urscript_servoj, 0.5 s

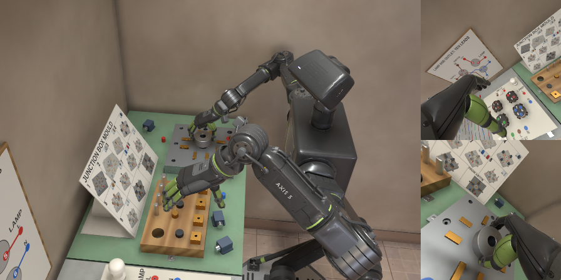R joints 75 83 -91 131 -135 58 -120, 405 -313 89, 0 -2 -100, 100 3 0, 68, tips 16 6 125, 24 89 125, 6 89 126, -10 43 56, -22 42 51. L joints 12 114 31 102 112 -89 24, 353 388 471, 0 0 -100, -100 0 0, 96, tips 15 12 123, 21 -106 124, 4 -106 125, -13 -107 122, -28 -104 102. Torso joints 421. Base. Camera 278 1019 1173, 6 -77 -63, -99 -10 3
servoj([1.3161, 1.4431, -1.5950, 2.2861, -2.3534, 1.0087, -2.0929]) # right
rq_move(75) # right
set_thumb([0.016, 0.006, 0.125]) # right
set_index([0.024, 0.089, 0.125]) # right
set_middle([0.006, 0.089, 0.126]) # right
set_ring([-0.010, 0.043, 0.056]) # right
set_little([-0.022, 0.042, 0.051]) # right
servoj([0.2140, 1.9951, 0.5336, 1.7863, 1.9597, -1.5505, 0.4124]) # left
rq_move(0) # left
set_thumb([0.015, 0.012, 0.123]) # left
set_index([0.021, -0.106, 0.124]) # left
set_middle([0.004, -0.106, 0.125]) # left
set_ring([-0.013, -0.107, 0.122]) # left
set_little([-0.028, -0.104, 0.102]) # left
set_torso([0.421])
set_base([0.000, 0.000, 0.0000])

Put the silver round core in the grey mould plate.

servoj([1.3051, 1.4397, -1.5983, 2.2875, -2.3717, 1.0047, -2.0802]) # right
rq_move(115) # right
set_thumb([0.018, 0.044, 0.118]) # right
set_index([0.022, 0.070, 0.124]) # right
set_middle([0.006, 0.069, 0.122]) # right
servoj([0.2162, 1.9930, 0.5330, 1.7873, 1.9588, -1.5519, 0.4123]) # left
set_base([0.000, 0.000, 0.0003])
